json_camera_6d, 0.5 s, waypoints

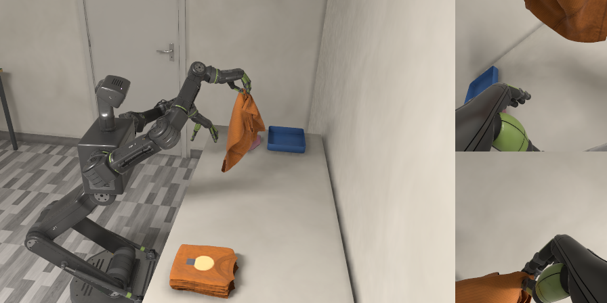R 76 -254 1597, 60 64 48, 78 -61 -15, 0, tips 16 34 124, 22 49 125, 5 49 127, -12 47 122, -27 49 109. L -120 -61 1960, -4 88 47, -100 -4 -1, 96, tips 15 12 123, 21 -106 124, 4 -106 125, -13 -107 122, -28 -104 102. Base. Camera 1827, 4 -88 -47
{"right": {"position": [0.076, -0.254, 1.597], "rotation": [-0.193, -0.465, 0.864, 0.779, -0.608, -0.153], "gripper": 0.000, "thumb": [0.016, 0.034, 0.124], "index": [0.022, 0.049, 0.125], "middle": [0.005, 0.049, 0.127], "ring": [-0.012, 0.047, 0.122], "little": [-0.027, 0.049, 0.109]}, "left": {"position": [-0.120, -0.061, 1.960], "rotation": [-0.010, 0.469, -0.883, -0.999, -0.043, -0.011], "gripper": 0.096, "thumb": [0.015, 0.012, 0.123], "index": [0.021, -0.106, 0.124], "middle": [0.004, -0.106, 0.125], "ring": [-0.013, -0.107, 0.122], "little": [-0.028, -0.104, 0.102]}, "base": [0.000, 0.000, 0.000]}

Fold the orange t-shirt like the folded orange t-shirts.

{"right": {"position": [0.078, -0.210, 1.531], "rotation": [-0.265, -0.458, 0.849, 0.781, -0.618, -0.089], "gripper": 0.000, "thumb": [0.020, 0.070, 0.107], "index": [0.018, 0.028, 0.114], "middle": [0.005, 0.036, 0.119], "ring": [-0.012, 0.048, 0.122], "little": [-0.027, 0.049, 0.109]}, "left": {"position": [-0.120, -0.061, 1.960], "rotation": [-0.010, 0.470, -0.883, -0.999, -0.042, -0.010], "gripper": 0.096, "thumb": [0.015, 0.012, 0.123], "index": [0.021, -0.106, 0.124], "middle": [0.004, -0.106, 0.125], "ring": [-0.013, -0.107, 0.122], "little": [-0.028, -0.104, 0.102]}, "base": [0.000, 0.000, 0.000]}
